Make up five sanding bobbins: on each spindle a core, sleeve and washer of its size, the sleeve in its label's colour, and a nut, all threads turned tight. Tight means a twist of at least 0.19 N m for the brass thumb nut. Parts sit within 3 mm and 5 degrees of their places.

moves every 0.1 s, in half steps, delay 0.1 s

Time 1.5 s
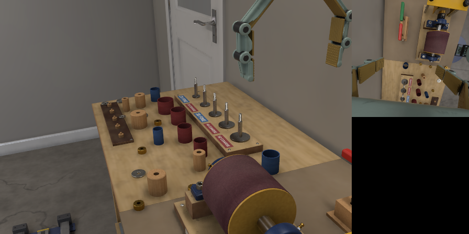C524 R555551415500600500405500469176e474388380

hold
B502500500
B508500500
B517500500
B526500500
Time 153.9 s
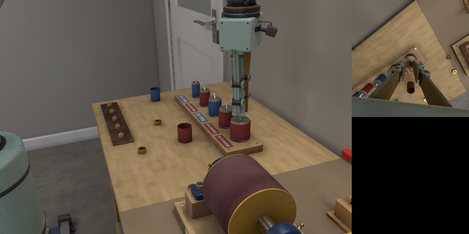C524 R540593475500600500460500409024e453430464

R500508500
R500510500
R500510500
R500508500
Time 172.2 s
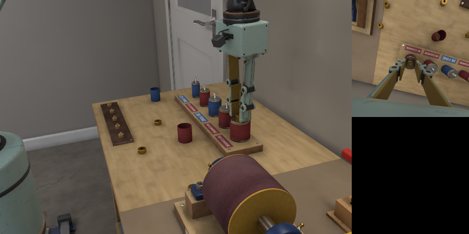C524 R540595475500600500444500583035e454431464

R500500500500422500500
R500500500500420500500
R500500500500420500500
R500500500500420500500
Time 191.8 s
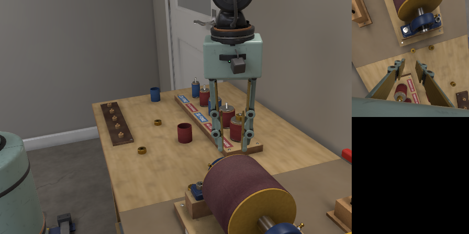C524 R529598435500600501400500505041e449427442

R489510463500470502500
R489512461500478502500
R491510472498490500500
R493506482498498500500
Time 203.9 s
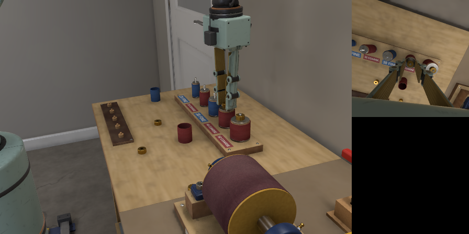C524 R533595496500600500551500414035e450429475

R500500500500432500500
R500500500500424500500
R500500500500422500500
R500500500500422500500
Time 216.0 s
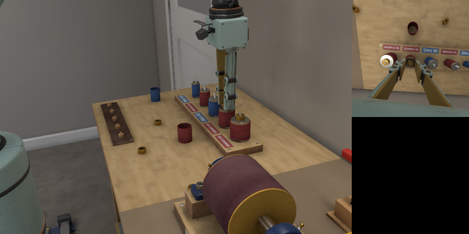C524 R533595496500600500460500592035e450429475

R500500500500422500500
R500500500498422500500
R500500500498422500500
R500500500500424500500
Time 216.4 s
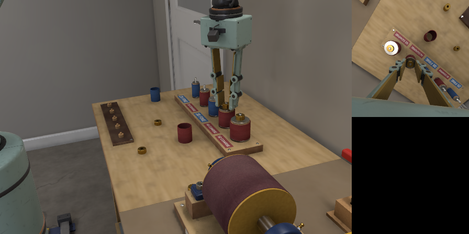C524 R533595496500600500415500553035e450429476

R500500498500424500500
R500500500500422500500
R500500500500422500500
R500500500500420500500
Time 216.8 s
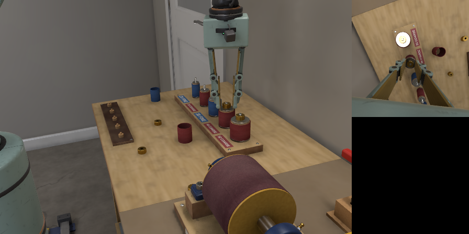C524 R533595496500600500400500496035e450429475

R500500500500420500500
R500500500500422500500
R500500500500422500500
R500500500500422500500
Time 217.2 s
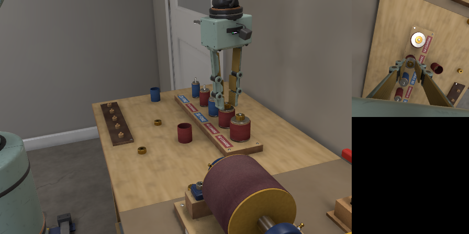C524 R533595496500600500421500439035e450429475

R500500500500422500500
R500500500500424500500
R500500500500426500500
R500500500500436500500
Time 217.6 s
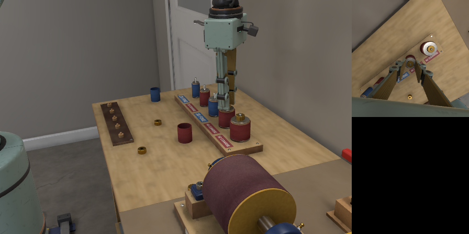C524 R533595496500600500468500405035e450429475

R500500500500448500500
R500500500500456500500
R500500500500466500500
R500500500500484500500
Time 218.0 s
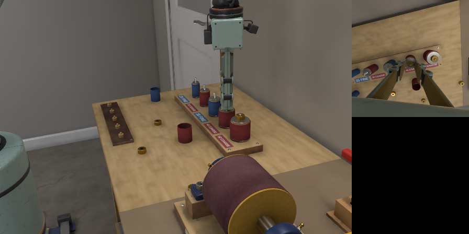C524 R533595496500600500502500400035e450429475

hold
hold
R500500500500500500481
hold
hold
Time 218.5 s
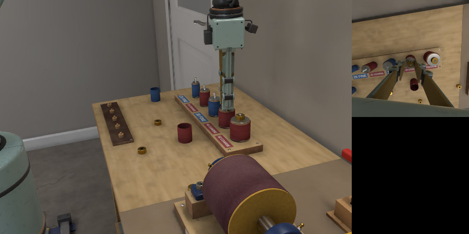C524 R533595496500600500504500400028e450429475

hold
R500500500500506500500
R500500500500524500500
R500500500500542500500
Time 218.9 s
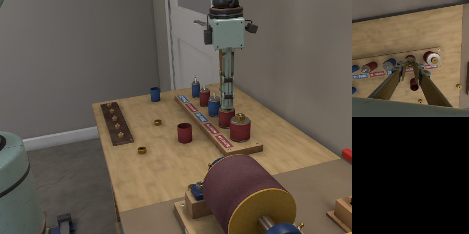C524 R533595496500600500500500400024e450429475

R500500500500560500500
R500500500500572500500
R500500500500578500500
R500500500500578500500
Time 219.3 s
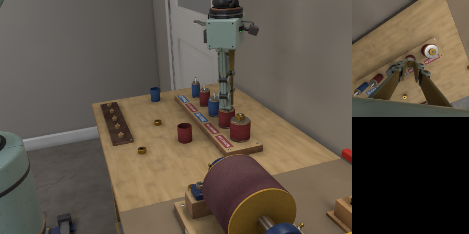C524 R533595496500600500453500412024e450429475

R500500500500578500500
R500500500500580500500
R500500500500580500500
R500500500500578500500
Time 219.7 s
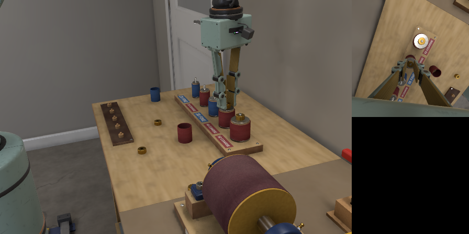C524 R533596496500600500411500455024e450429475

R500500500500578500500
R500500500500578500500
R500500500500578500500
R500500500500578500500
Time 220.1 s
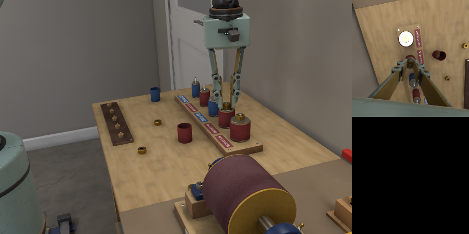C524 R533596496500600500401500513024e450429475

R500500500500578500500
R500500500500576500500
R500500500500578500500
R500500500500580500500
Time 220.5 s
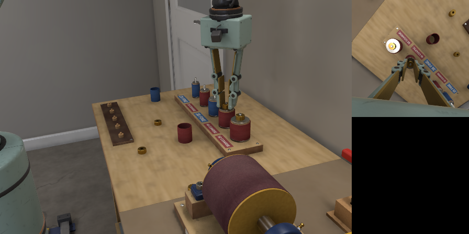C524 R533596496500600500426500567024e450429476

R500500500500580500500
R502500500500578500500
R502500500500578500500
R502500500500578500500
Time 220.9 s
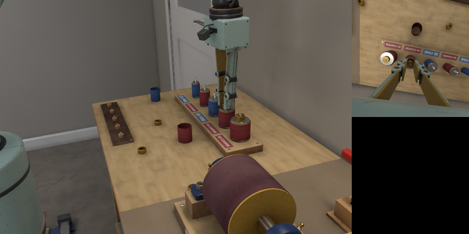C524 R533596496500600500478500597024e450430476

R500500500500578500500
R500500500500578498500
R500500500500578498500
R500500500500578500500
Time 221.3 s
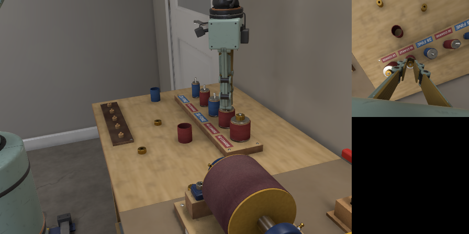C524 R533596496501600500537500593024e449429476

R502500500502578502500
R502500500500578500500
R500500500500576500500
R500500500500576498500
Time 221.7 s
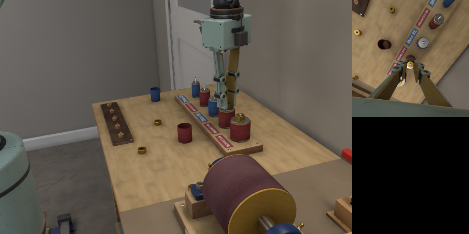C524 R533596496500600500583500556024e450430476

R500500500500578500500
R500500500500578500500
R500500500500578500500
R500500500500578500500
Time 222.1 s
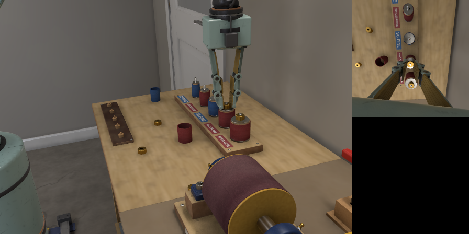C524 R533596496500600500600500499024e450430476

R500500500500578500500
R500500500500578500500
R500500500500576500500
R500500500500568500500
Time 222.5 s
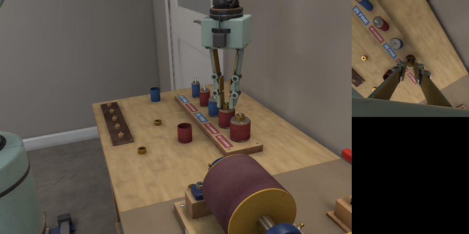C524 R533596496500600500582500443024e450430476

R500500500500558500500
R500500500500548500500
R500500500500540500500
R500500500500524500500
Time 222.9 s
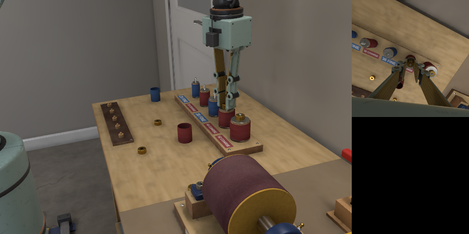C524 R533596496500600500551500414024e450430476

R500500500500510500500
hold
hold
R500500500500498500511
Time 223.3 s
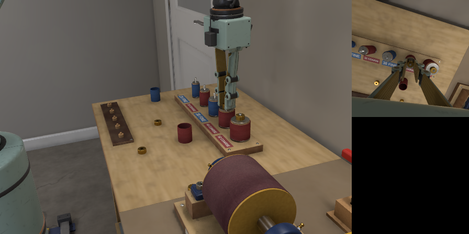C524 R533596496500600500544500410024e450430476

hold
hold
hold
R500500500500494500500
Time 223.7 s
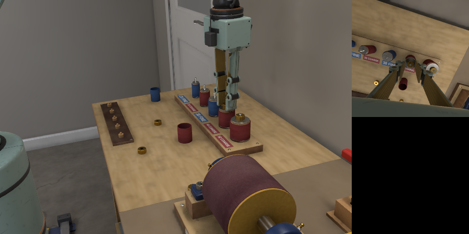C524 R533596496500600500545500411035e450430476

R500500500500478500500
R500500500500458500500
R500500500500440500500
R500500500500428500500
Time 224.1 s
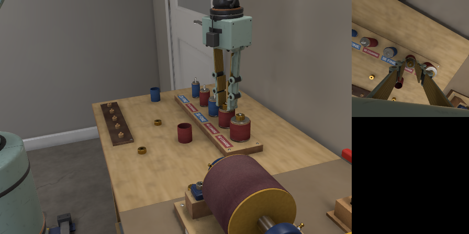C524 R533596496500600500569500428035e450430476

R500500500500422500500
R500500500500422500500
R500500500500420500500
R500500500500420500500
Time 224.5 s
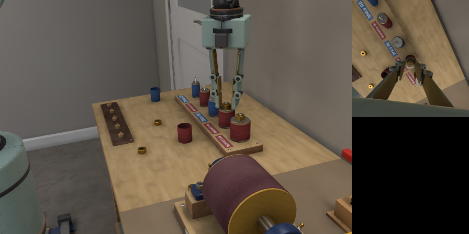C524 R533596496500600500598500480035e450430476

R500498500500420500500
R500498500500422500500
R500500500500422500500
R500502500500422500500
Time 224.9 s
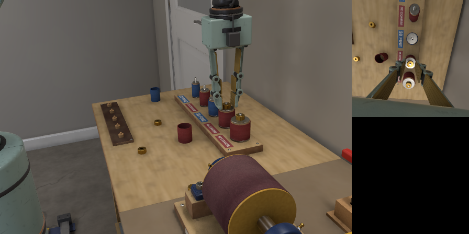C524 R533596496500600500592500540035e450430476

R500500500500424500500
R500500500500424500500
R500500500500422500500
R500500500500422500500
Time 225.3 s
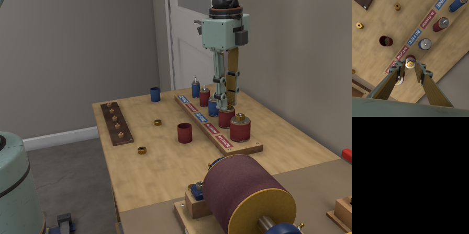C524 R533596496500600500553500585035e450430476

R500500500500422500500
R500500500500422500500
R500500500500424500500
R500500500500424500500
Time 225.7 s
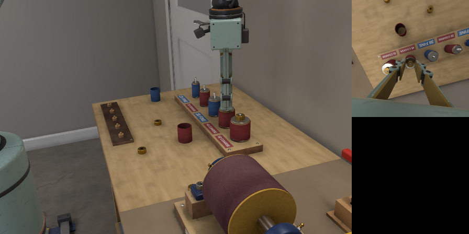C524 R533596496500600500496500600035e450429476

R500500500500422500500
R500500500500422500500
R500500500500422500500
R500500500500422500500
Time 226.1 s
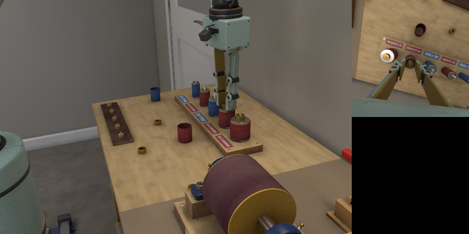C524 R533596496500600500440500580035e450429475

R500500500500424500500
R500500500500424500500
R500500500498422500500
R500500500498422500500
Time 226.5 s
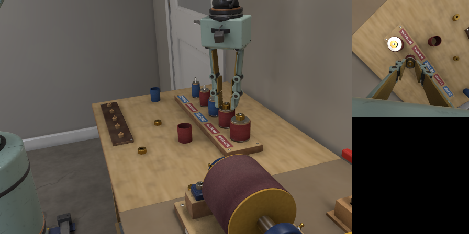C524 R533596496500600500405500533035e450430476

R500500500500422500500
R500500500500422500500
R500500500500420500500
R500500500500420500500
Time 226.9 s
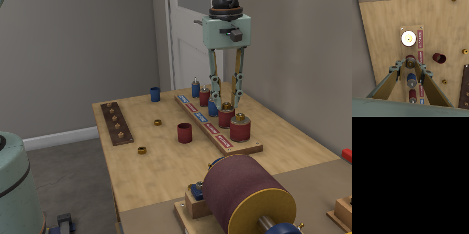C524 R533596496500600500404500473035e450430476

R500500500500422500500
R500500500500422500500
R500500500500424500500
R500500500500436500500
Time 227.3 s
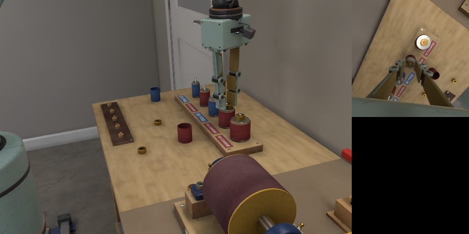C524 R533596496500600500436500423035e450430476

R500500500500448500500
R500500500500458500500
R500500500500464500500
R500500500500478500500
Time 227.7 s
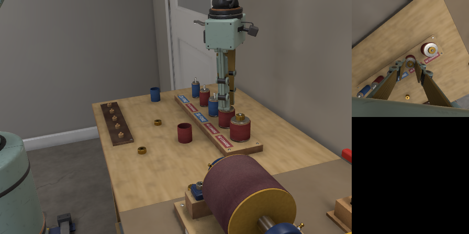C524 R533596496500600500467500406035e450430476

R500500500500492500500
hold
hold
R500500500500500500476
hold
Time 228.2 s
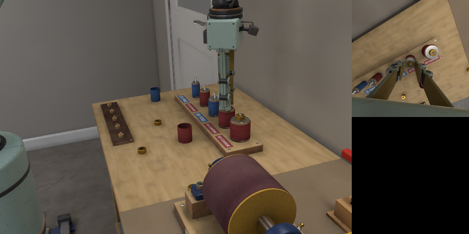C524 R533596496500600500470500405035e450430476

hold
hold
hold
hold
R500500500500508500500
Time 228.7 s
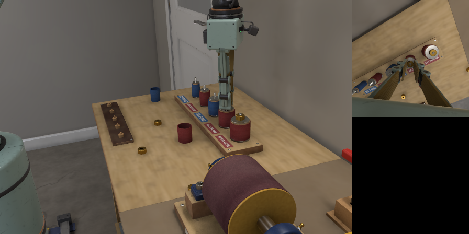C524 R533596496500600500470500405024e450430476

R500500500500526500500
R500500500500544500500
R500500500500562500500
R500500500500574500500
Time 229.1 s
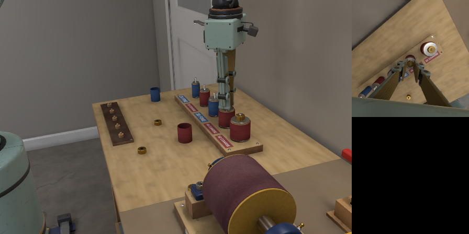C524 R533596496500600500447500415024e450430476

R500500500500576500500
R500500500500578500500
R500500500500580500500
R500500500500580500500
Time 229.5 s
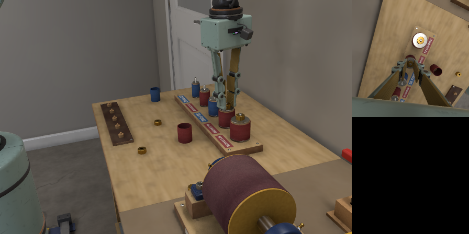C524 R533596496500600500409500459024e450430476

R500500500500578500500
R500500500500576500500
R500500500500564500500
R500500500500550500500
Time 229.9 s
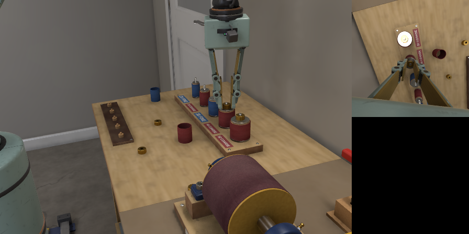C524 R533596496500600500401500517024e450430476

R500498500500544500500
R500498500500544500500
R500500500500544500500
R500500500500544500500
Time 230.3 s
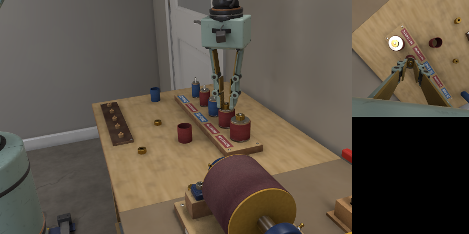C524 R533596496500600500413500550024e450430476

R500500500500544500500
R500500500500546500500
R500500500500546500500
R500500500500544500500
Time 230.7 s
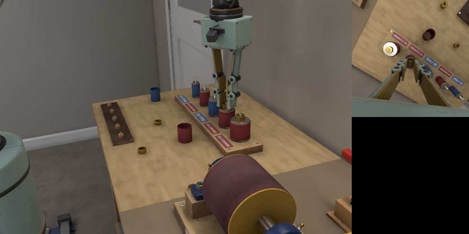C524 R533596496500600500435500576024e450430476

R500500500500544500500
R500500500500544500500
R500500500500544500500
R500500500500546500500
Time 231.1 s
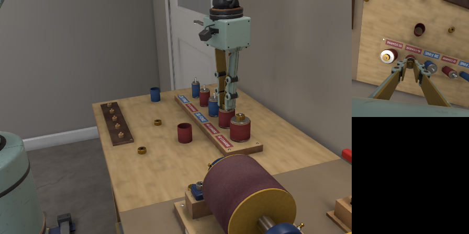C524 R533596496500600500463500593024e450430476

R500500500500546500500
R500500500500544500500
R500500500500544500500
R500500500500542500500
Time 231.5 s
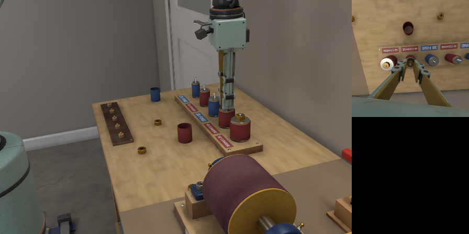C524 R533596496500600500497500600024e450430476

R500500500500528500500
R500500500500514500500
hold
hold
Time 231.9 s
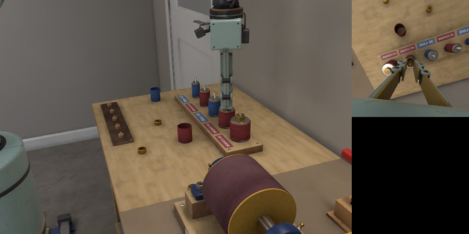C524 R533596496500600500514500599024e450430476

R500500500500502500500
hold
hold
R500500500500502500517
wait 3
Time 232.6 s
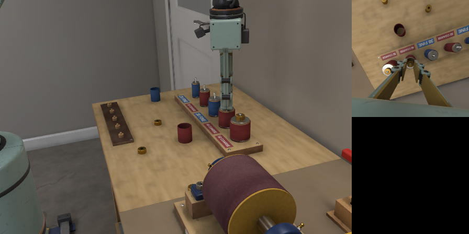C524 R533596496500600500515500599037e450430476

hold
hold
R498488500
R499468496
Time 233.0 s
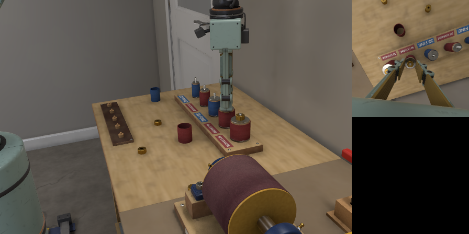C524 R533595496500600500515500599041e450429475

R494460480500494500500
R484472458500484500500
R477488442500476500500
R477500440500468500500
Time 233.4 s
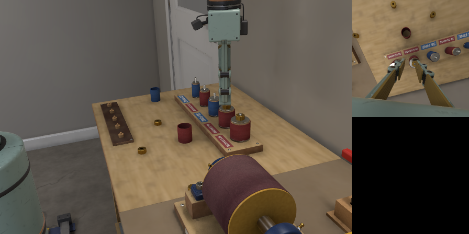C524 R530589488501600500505500600041e444425470

R477510440500464502500
R477510440498464502500
R477508440498466502500
R479510443498464502500
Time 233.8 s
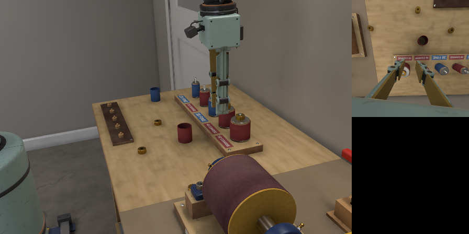C524 R525591475500600501477499597041e442423463

R477512440498464502500
R477510440498464500500
R477510442498464500500
R477510442498466502500
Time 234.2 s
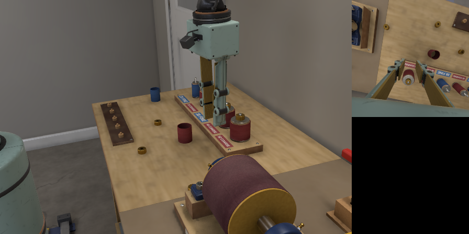C524 R520593462500600501451499587041e440421457

R479510443498466502500
R479510441498464500500
R477510440498464500500
R477510440498466502500
